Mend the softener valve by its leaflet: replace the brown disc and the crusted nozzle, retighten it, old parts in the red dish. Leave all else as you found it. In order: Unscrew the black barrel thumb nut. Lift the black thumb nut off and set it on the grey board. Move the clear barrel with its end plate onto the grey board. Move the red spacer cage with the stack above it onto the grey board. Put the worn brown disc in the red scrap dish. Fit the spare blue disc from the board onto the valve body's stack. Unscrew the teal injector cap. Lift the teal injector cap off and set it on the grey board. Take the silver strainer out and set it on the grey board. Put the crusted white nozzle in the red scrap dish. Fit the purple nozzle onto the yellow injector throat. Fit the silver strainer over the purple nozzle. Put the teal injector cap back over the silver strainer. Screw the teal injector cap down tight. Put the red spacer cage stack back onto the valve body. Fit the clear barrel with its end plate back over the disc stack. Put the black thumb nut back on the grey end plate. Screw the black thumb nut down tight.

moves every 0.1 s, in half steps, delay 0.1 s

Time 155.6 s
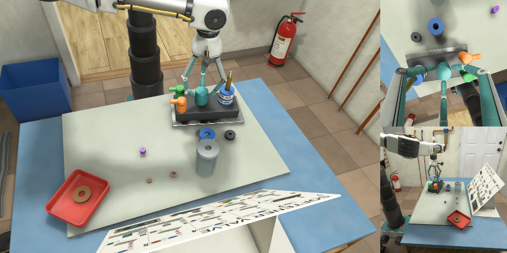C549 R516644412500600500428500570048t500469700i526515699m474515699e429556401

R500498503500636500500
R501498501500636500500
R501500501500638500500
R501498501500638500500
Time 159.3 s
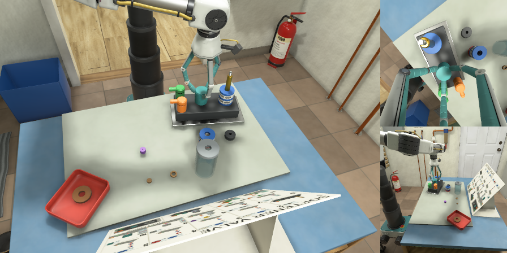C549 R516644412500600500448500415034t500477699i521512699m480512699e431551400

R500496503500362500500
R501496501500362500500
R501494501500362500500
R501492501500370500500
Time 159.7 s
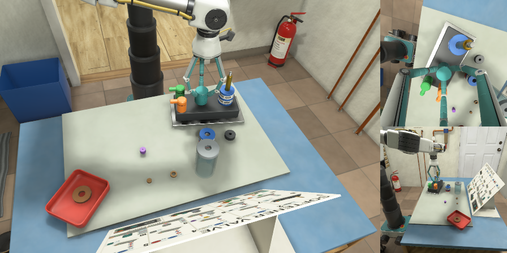C549 R516644412500600500527500404034t500477699i521512699m479512699e431549400

R501492501500408500500
hold
hold
hold
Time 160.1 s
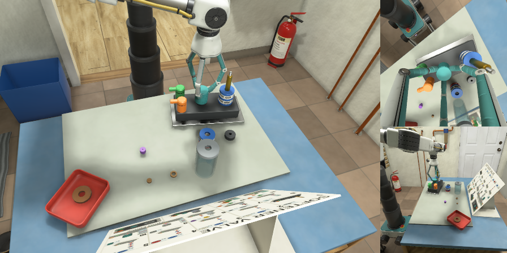C549 R516643412500600500571500429034t500477699i521512699m480513699e431548400

hold
R501476504
R500456503
R500438500
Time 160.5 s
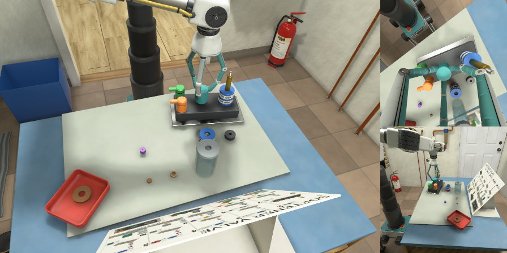C549 R516640412500600500571500429034t500477699i521512699m480513699e431547399

R497438494
R492448480500508500500
R484464466500518500500
R478482454500530500500
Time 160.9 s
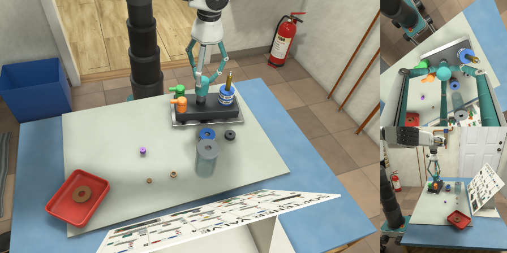C549 R515631409500600500568500426034t500477699i521512699m480513699e428542398

R476492449500540500500
R477500450499544501500
R478504454499544501500e477498497
R480510459499544501500e482502498
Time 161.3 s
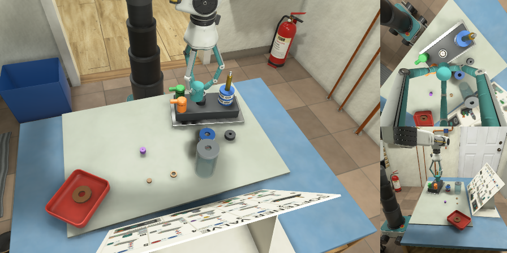C549 R511631399500600500547500412034t500477699i521512699m480513699e423541397

R483512461500544500500e482504498
R481516463500546500500m518488493
R482520464500546500500
R485522467500546500500
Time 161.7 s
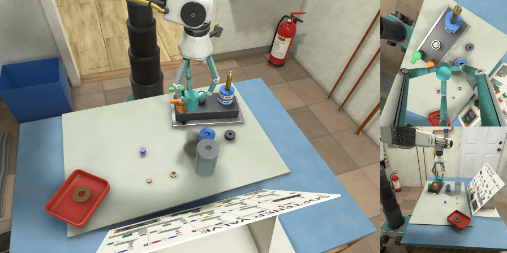C549 R507634391500600500518500402034t500477699i521512699m479512699e420542397

R487524469500544500500
R487528471497544500500
R488532473497544500500
R488536476499544501500
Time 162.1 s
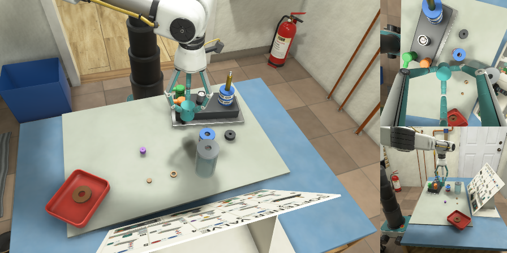C549 R504640386500600500491500400034t500477699i521512699m479512699e419545397

R489540477500544500500
R491548481500544500500
R493554484499544499500
R495558489499538499500
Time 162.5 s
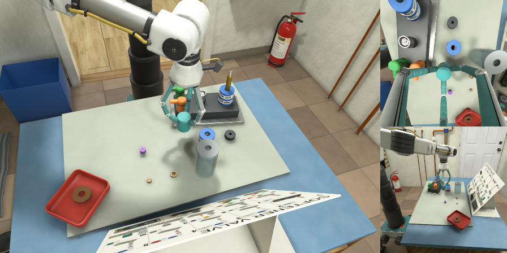C549 R503647382500600500468500405034t500477699i521512699m479512699e419550398

R496558493499528499500
R497552497500516500500
R500542500
R501524501
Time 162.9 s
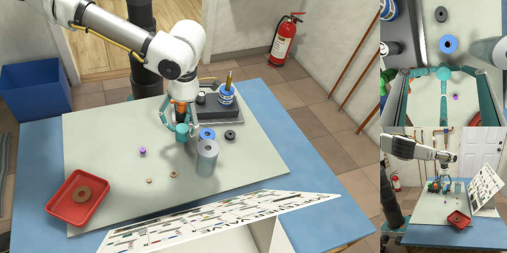C549 R502657381500600500456500410034t500477699i521512699m479512699e420556399

R503510503
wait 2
Rt500511497i486491495m514491495
R500500503500502500500t500504499i495497499m505497499
Rt500499500i501500500m499500500
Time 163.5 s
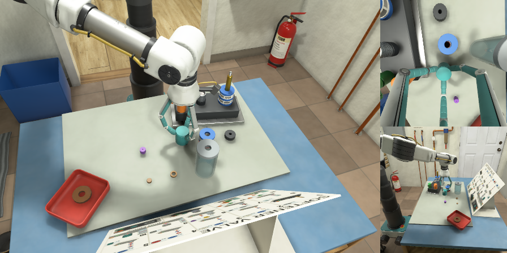C549 R502658381500600500456500410035t500477699i521512699m479512699e420556399

R500496503t500499500i501501500m499501500
R501478504t500498500i502501500m499501500
R504452507t500498500i502501500m498501500
R514428526t500494500i504502500m495502500
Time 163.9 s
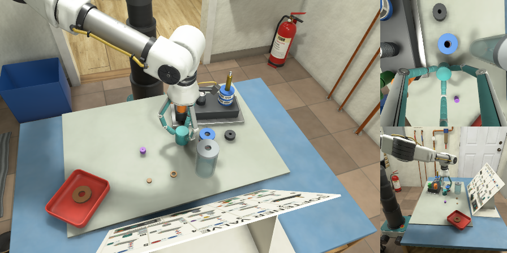C549 R502657381500600500455500411039t500474699i523513699m477513699e419555399

R524418551i504502500
R538424583
R549438603
R553456613t500499500i501501500
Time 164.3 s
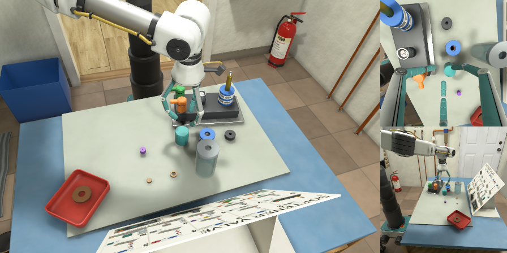C549 R506644391500600500455500411050t500469699i527515699m473515699e421548398

R551472612
R542488593501498501500
R532498571
R520502541
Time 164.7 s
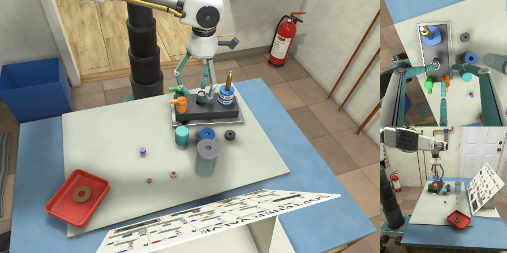C549 R515640410500600500456500410051t500468699i528516699m473515699e429547399

R508500520500500500500
hold
hold
hold
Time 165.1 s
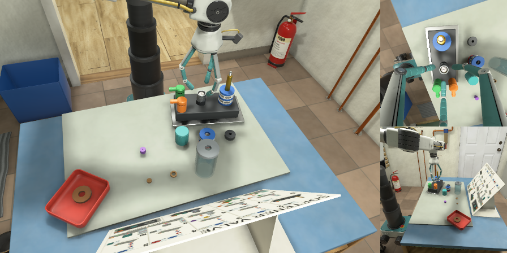C549 R516640412500600500456500410051t500468699i528516699m473515699e430548399

hold
hold
R501518501
R501534501t500504499i494497499m506497499
R501544501t500501500i499499500m501500500
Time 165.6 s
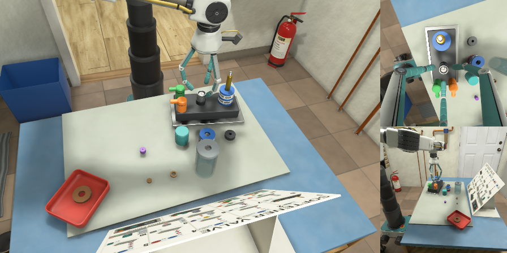C549 R516642412500600500456500410049t500469699i527516699m473515699e431549400

R501536501t500502500i497498500m503499500
R500524503t500508499i490494498m509495498
Rt500500501i499500500m500500501
Rt500506499i492496498m508495498
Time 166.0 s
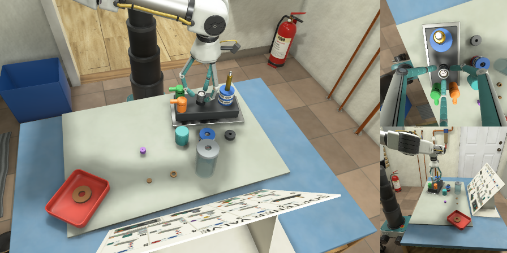C549 R516648412500600500456500410037t500473699i520512698m479512698e431552400

Rt500497501i506503502m495503502
hold
Rt500500501i501500502m499501502
Rt500508500i494497500m505497500
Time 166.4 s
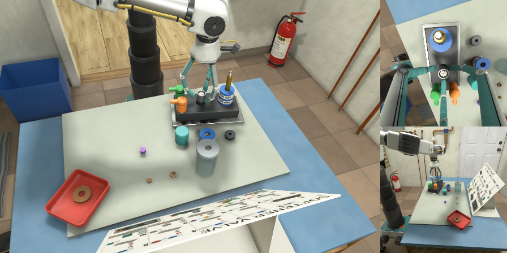C549 R516648412500600500456500410041t500473699i523513700m477514700e431552400

Rt500503500i499499500m501499500
Rt500505499i493496498m507496498
Rt500501500i498499500m502499500
Rt500504500i496498500m504498500
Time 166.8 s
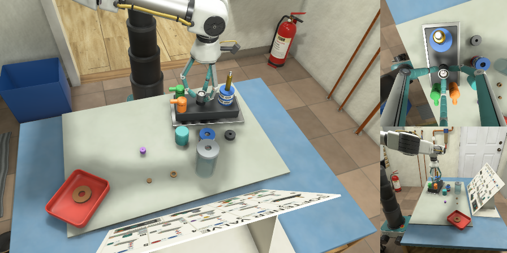C549 R516648412500600500456500410027t500479699i517509699m483510699e431552400

Rt500499501i501501501m499501501
Rt500503499i495498498m504497498
R501494501t500505498i492495497m508495497
R501478501
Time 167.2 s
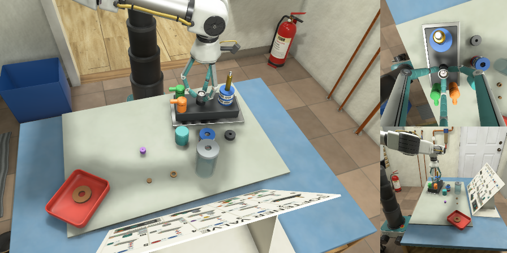C549 R516647412500600500456500410025t500481699i516509699m484509699e431552400

R503458503t500506499i492496498m508496498
R508440512
R516432523
R534428545500496500500m507495498e532460502
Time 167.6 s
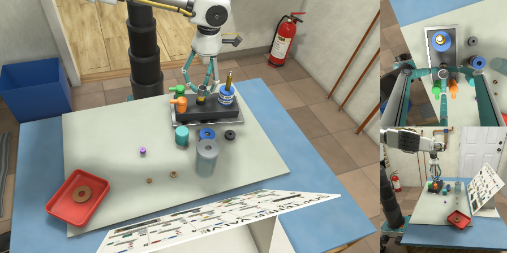C549 R518637413500600500456500410024t500481699i516509699m484510699e431547400

R552430563500494500500
R569442584500492500500
R577460592500490500500
R578492594500490500500
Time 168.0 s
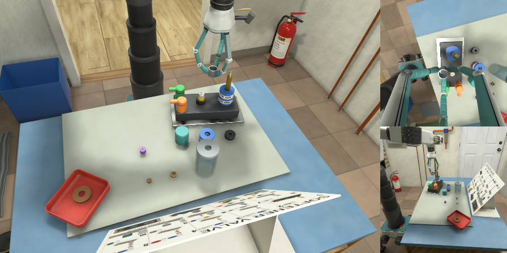C549 R529628427500600500461500408024t500481699i515509699m484509699e443542402

R573524588500488500500
R562562576500488500500
R550590561500488500500
R533612543500490500500
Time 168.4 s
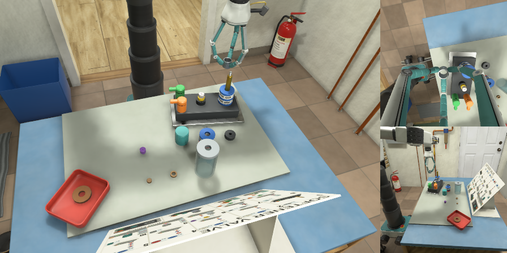C549 R539640440499600500467500406024t500481699i515509699m484509699e457547409

R523620530499492499500
R512614519499494499500
R505600511499494499500
R503576506
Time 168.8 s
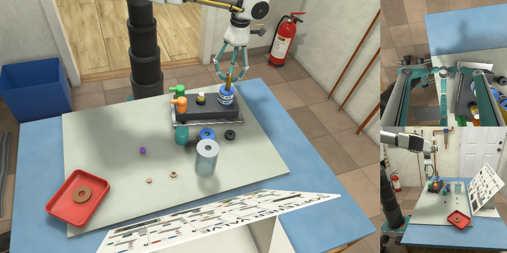C549 R542659443499600500471500404024t500481699i515509699m484509699e461559415

R500554503
R501528501
hold
hold
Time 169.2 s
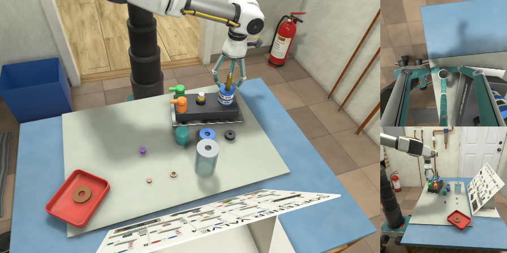C549 R542664443500600500471500404024t500481699i515509699m484509699e462563417

hold
Rt500503499i497498499m504498499
Rt500501500i500500501m500500501
R500500503500498500500t500499500i501501500m499501500
R500496503t500498500i501501500m499501500
R499480501t500497500i502501499m498501499
R500454500t500497500i502501500m498501500
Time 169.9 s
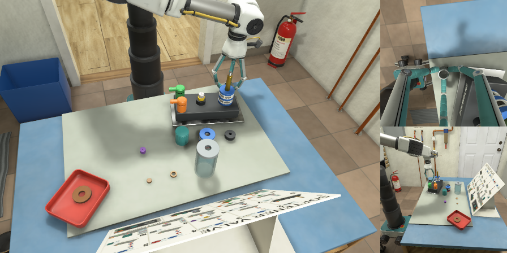C549 R542664443500600500472500404028t500479699i517510699m483510699e462562416

R496424496t500495500i505503500m495502500
R490402490m496502500
R481390477i504502500m497502500
R471386467
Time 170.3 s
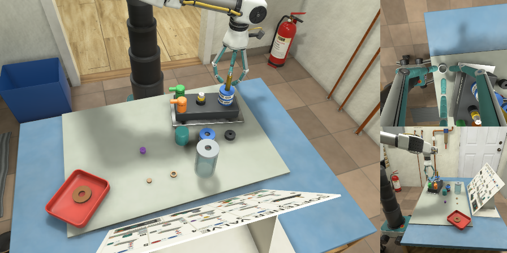C549 R541651441500600499472500404038t500474699i521513699m478512699e459553412

R460390455
R452398444
R442416431
R435436424501502501500
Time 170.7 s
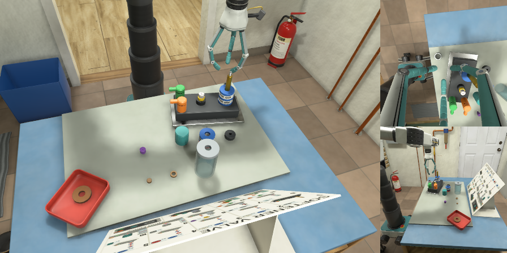C549 R532631431500600500472500404040t500474699i523513699m478513699e448543405

R433472421
R435506424
R444542435
R455564447
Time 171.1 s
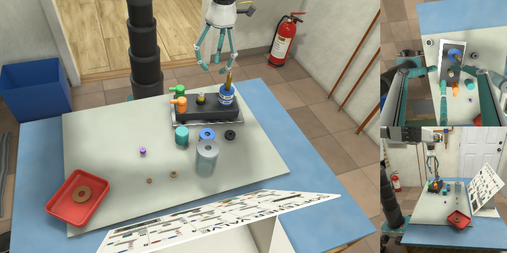C549 R522629419500600500471500404040t500474699i523513699m478513699e435542400

R468566464
R481554477
R492532491
hold
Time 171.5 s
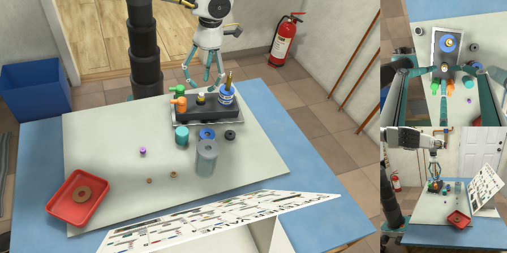C549 R516639412500600500471500404040t500474699i523513699m478513699e431547399

R501504501
hold
hold
R500498503
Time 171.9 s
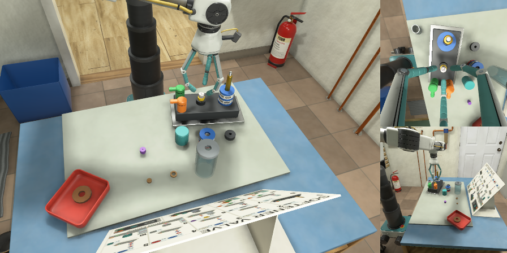C549 R516641412500600500471500404040t500474699i523513699m478513699e431547399

hold
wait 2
R500514503t500502500i499499500m502499500
R500530503i497498500m503498500
R498538504t500506498i492495498m508495498
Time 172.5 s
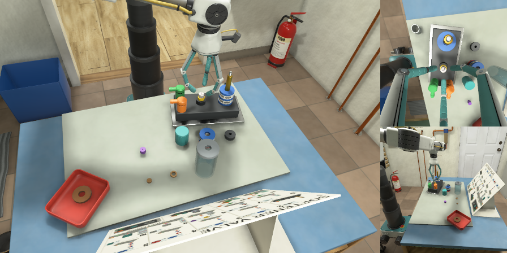C549 R516643412500600500471500404037t500475699i522513699m479512699e431548400

R501532504t500499500i501500500m499500500
R503518503t500504499i496498499m504498499
Rt500499501i503502501m497502501
Rt500500501i501501501
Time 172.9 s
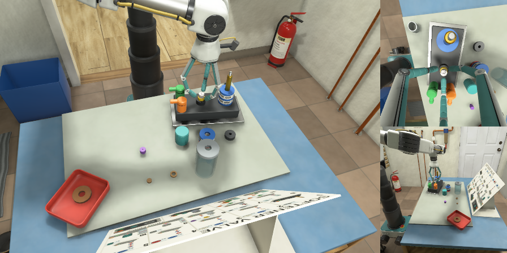C549 R516647412500600500471500404029t500479698i518511698m483510698e431551400

R500500503
hold
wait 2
Rt500506500i496497500m504498500
Rt500511500i491495500m509495500
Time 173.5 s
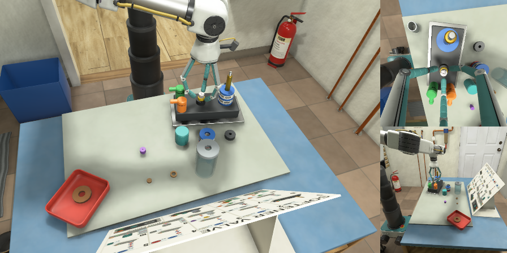C549 R516648412500600500471500404032t500478700i520511699m481511699e431551400

Rt500511500i490494500m509495500
Rt500504499i494497499m505497499
Rt500507497i491495496m508495497
Ri492495496
